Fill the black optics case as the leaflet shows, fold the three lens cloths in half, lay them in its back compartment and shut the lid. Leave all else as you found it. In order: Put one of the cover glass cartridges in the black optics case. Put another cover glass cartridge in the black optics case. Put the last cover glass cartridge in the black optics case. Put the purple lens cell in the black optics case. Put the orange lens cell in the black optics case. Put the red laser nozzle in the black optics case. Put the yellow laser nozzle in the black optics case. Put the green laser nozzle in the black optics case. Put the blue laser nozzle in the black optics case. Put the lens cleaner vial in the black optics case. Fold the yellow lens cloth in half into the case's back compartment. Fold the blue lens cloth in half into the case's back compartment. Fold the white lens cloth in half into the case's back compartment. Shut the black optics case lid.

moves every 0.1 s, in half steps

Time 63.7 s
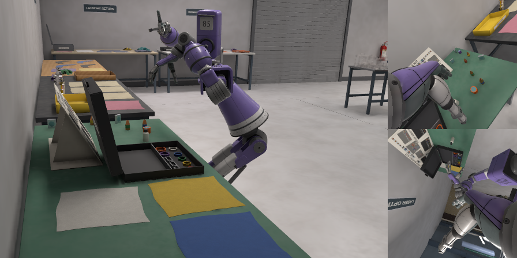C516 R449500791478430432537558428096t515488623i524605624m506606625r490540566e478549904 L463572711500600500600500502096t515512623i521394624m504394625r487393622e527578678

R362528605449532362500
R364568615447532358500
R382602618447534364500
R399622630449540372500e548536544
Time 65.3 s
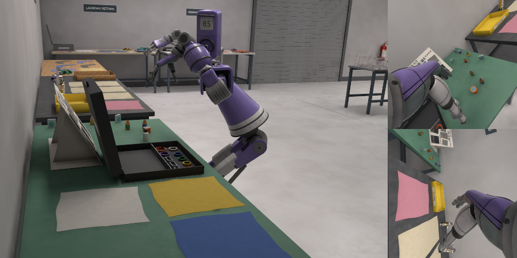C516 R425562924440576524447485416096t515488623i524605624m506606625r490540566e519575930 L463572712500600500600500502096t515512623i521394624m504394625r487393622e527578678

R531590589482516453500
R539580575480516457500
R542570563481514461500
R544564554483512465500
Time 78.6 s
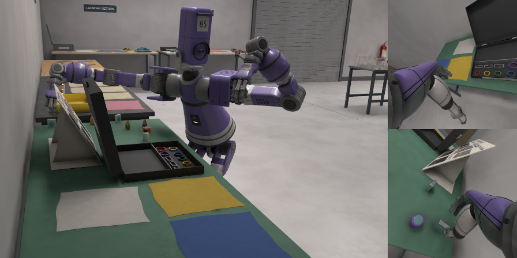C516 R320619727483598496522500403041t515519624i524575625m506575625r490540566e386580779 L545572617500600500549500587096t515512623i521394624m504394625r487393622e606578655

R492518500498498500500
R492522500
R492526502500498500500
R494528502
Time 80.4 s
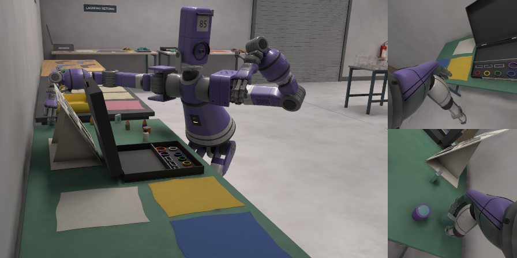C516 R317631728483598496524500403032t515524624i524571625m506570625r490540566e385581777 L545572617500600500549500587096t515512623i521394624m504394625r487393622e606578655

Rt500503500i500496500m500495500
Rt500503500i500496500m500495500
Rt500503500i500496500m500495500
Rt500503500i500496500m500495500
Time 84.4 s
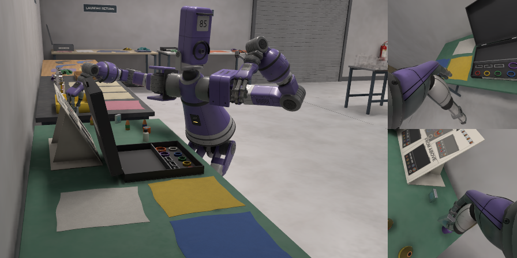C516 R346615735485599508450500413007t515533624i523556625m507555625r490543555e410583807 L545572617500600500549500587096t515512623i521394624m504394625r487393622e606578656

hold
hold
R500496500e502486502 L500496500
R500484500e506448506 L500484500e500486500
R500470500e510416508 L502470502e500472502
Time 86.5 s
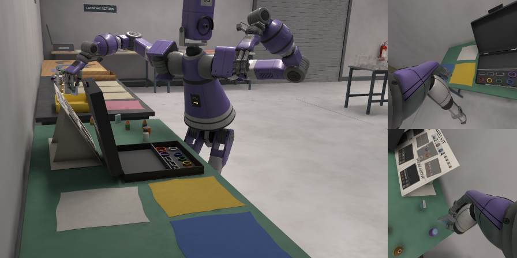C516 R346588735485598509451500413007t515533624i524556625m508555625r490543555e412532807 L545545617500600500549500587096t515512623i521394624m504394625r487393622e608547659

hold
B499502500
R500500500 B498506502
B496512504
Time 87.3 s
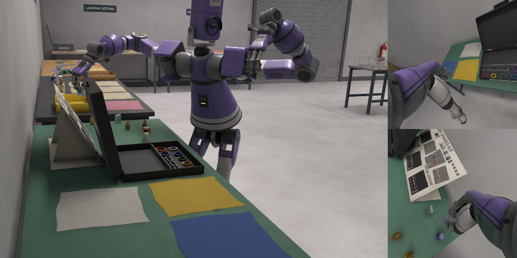C516 R357588729485598508453500412007t515533624i524556625m507554625r490543555e422532803 L559545617500600500546500589096t515512623i521394624m504394625r487393622e621547660

B488534512
B488534512
B487535512
B488533511
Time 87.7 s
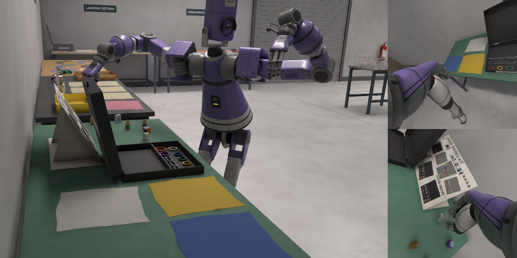C516 R373588721484598508456500410007t515533624i524556625m507554625r490543555e435532798 L579545616500600500543500590096t515512623i521394624m504394625r487393622e640547662

B489529510
B491525509
R496502500500500498500 B493520507
B495514505
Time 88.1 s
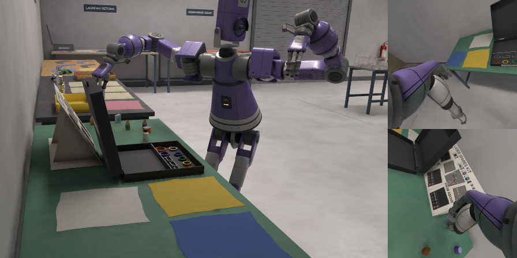C516 R386588716484598507458500409007t515533624i524556625m507554625r490543555e445532794 L594545616500600500541500591096t515512623i521394624m504394625r487393622e653547664

B497507502
hold
hold
hold
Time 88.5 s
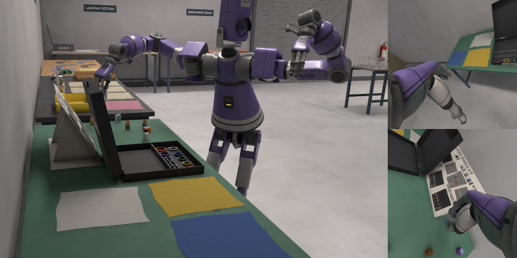C516 R387588715485599507459500409007t515533624i524556625m507554625r490543555e447532794 L596545616500600500540500591096t515512623i521394624m504394625r487393622e655547664

hold
hold
hold
hold
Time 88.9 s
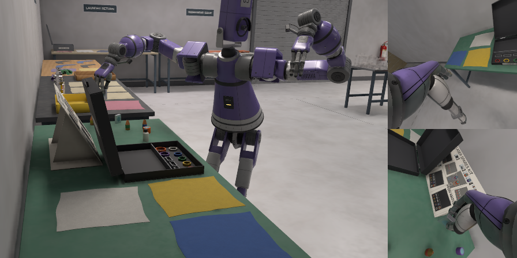C516 R387588715485599507459500409007t515533624i524556625m507554625r490543555e447532794 L596545616500600500540500591096t515512623i521394624m504394625r487393622e655547664

R508502492500502500500
R517504481500504500500
R527508471502506500500
R537512461502506500500
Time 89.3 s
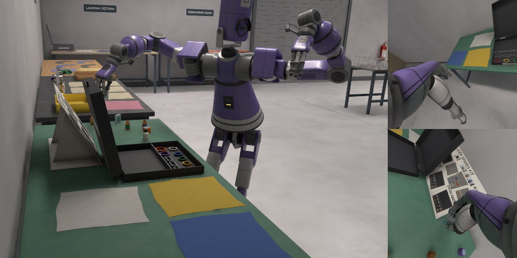C516 R391589712485599508456501410007t515533624i524556625m507554625r490543555e446531793 L596545616500600500540500591096t515512623i521394624m504394625r487393622e655547664

R546514450502508500500
R552514442500510500500
R556516440500512500500
R556516440502512500500e461524465
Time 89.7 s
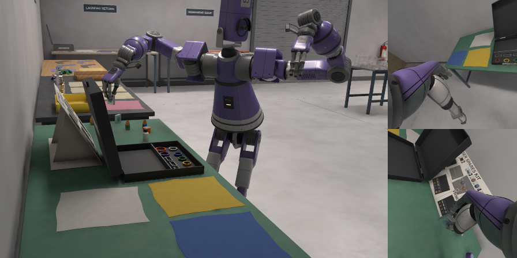C516 R401592700485598510450501414007t515533624i524556625m507554625r490543555e441530787 L596545616500600500540500591096t515512623i521394624m504394625r487393622e655547664

R556516440502512500500e455536460
R554516440502510500500e452544452
R556518440502510500500
R558518438502512500500
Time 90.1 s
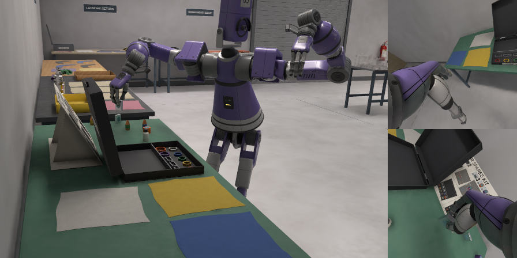C516 R413596688486598513443503418007t515533624i524556625m507554625r490543555e431539777 L596545616500600500540500591096t515512623i521394624m504394625r487393622e655547664

R558518438502512500500
R554518440502510500500
R554516440502510500500
R554516442502512502500e482596389
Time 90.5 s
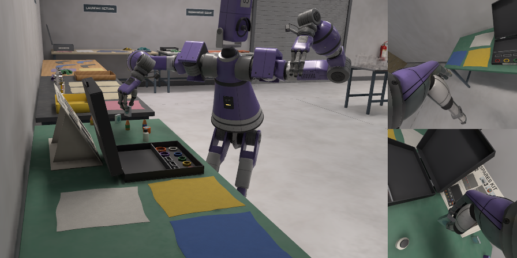C516 R425599675488598515436504423007t515533624i524556625m507554625r490543555e422559757 L596545616500600500540500591096t515512623i521394624m504394625r487393622e655547664

R556516440502512502500e494582384
R556516440502512500500
R558518440504512500500e512554387
R558518440504512500500e516532389
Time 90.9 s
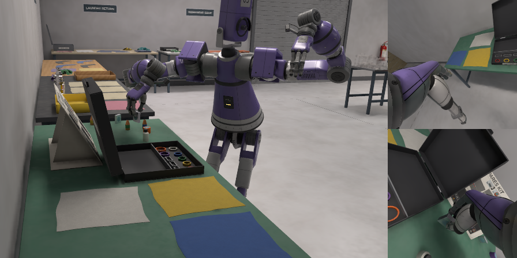C516 R437603662489598518429505430007t515533624i524556625m507554625r490543555e422574733 L596545616500600500540500591096t515512623i521394624m504394625r487393622e655547664

R556516438502512502500e518512397
R554516438500512502500e519490405
R552516438500514500500e521470409
R552516438500516500500e525466411
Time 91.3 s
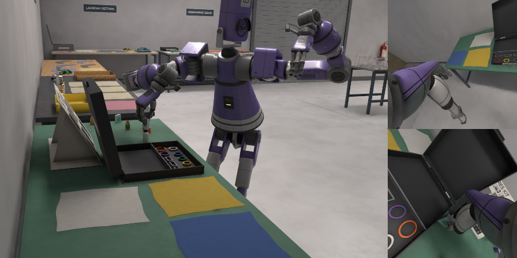C516 R449607649490597520423505437007t515533624i524556625m507554625r490543555e426573712 L596545616500600500540500591096t515512623i521394624m504394625r487393622e655547664

R552514436500516500500e531472415
R554516436500516500500e539474415
R552516438500518498500e543474420
R552514436498518498500e551474422
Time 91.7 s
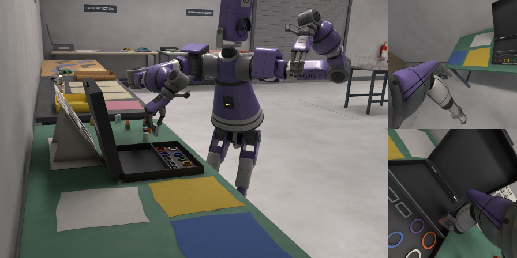C516 R461610635493597522415506448007t515533624i524556625m507554625r490543555e435567694 L596545616500600500540500591096t515512623i521394624m504394625r487393622e655547664

R550514436498518500500e553470428
R550516438498516500500e558466432
R548522440500516500500e562472438
R542526446500514500500e560478448
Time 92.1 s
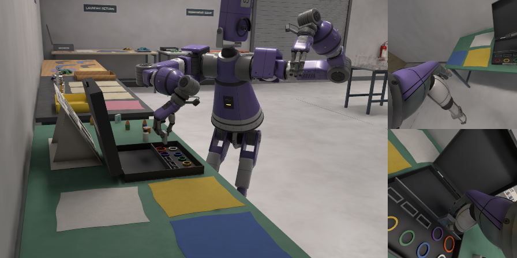C516 R471614622496597523409505459007t515533624i524556625m507554625r490543555e447561679 L596545616500600500540500591096t515512623i521394624m504394625r487393622e655547664

R529538463498508500500e545488464
R515544475t501512496e527496479
R506540488e516506489
R502528492
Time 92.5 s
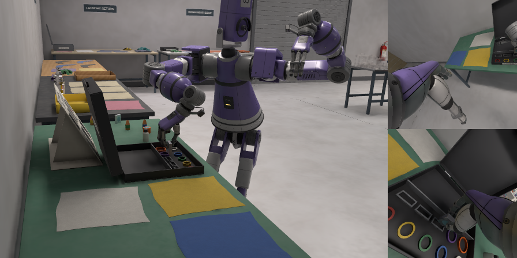C516 R475622616496597522407505462008t516532624i524556625m507554625r490543555e455560673 L596545616500600500540500591096t515512623i521394624m504394625r487393622e655547664

R500514496
hold
hold
hold
R500502502
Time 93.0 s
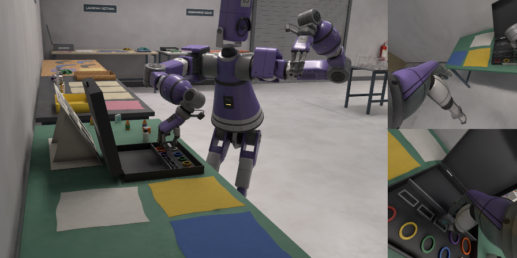C516 R475624615496598522408505462008t516532624i524556625m507553625r490543555e455561673 L596545616500600500540500591096t515512623i521394624m504394625r487393622e655547664

R500504502
R502506502498498498500
R502508504498496498500
R500508504498496498500t499513497
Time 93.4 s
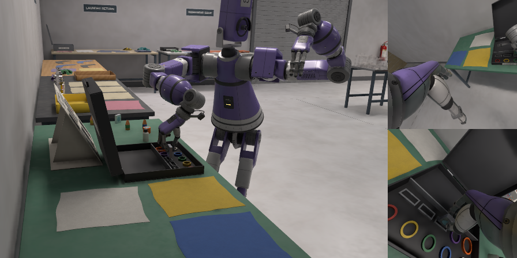C516 R476626616497598521408505461008t516532624i524556625m507553625r490543555e454561674 L596545616500600500540500591096t515512623i521394624m504394625r487393622e655547664

R500508504498496498500
R500506502498496498500
R500506502498498498500
hold
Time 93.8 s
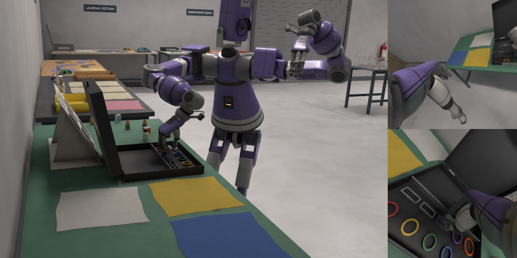C516 R476627616498598519409506459008t516532625i524556625m507553625r490543555e453562675 L596545616500600500540500591096t515512623i521394624m504394625r487393622e655547664

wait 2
R500500500
R500504500
R500506500
R500506500
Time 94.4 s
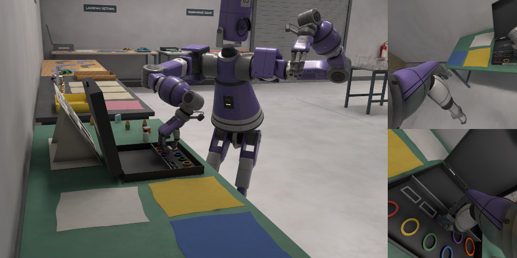C516 R476628616498598519409506459008t516532625i524556625m507553625r490543555e453563675 L596545616500600500540500591096t515512623i521394624m504394625r487393622e655547664

R500500500
hold
R500500500
hold
hold
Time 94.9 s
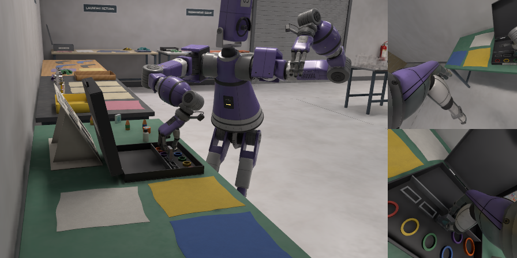C516 R476628616498598519409506459008t516532625i524556625m507553625r490543555e453563675 L596545616500600500540500591096t515512623i521394624m504394625r487393622e655547664

hold
hold
R500502500t499514496i499497499m499491495
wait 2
R500504500
R500502500
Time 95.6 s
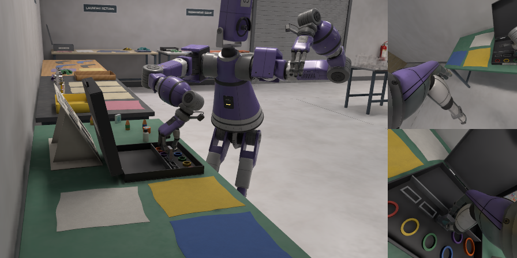C516 R476628616498598519409506459008t516532625i524556625m507553625r490543555e453563675 L596545616500600500540500591096t515512623i521394624m504394625r487393622e655547664

R502500500
R502498500
R500498500
R498496498
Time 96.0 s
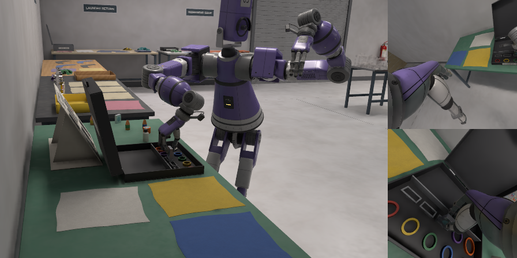C516 R476627616498598519409506459008t516532625i524556625m507553625r490543555e453563675 L596545616500600500540500591096t515512623i521394624m504394625r487393622e655547664

R496496498
R498500498
hold
R500504500
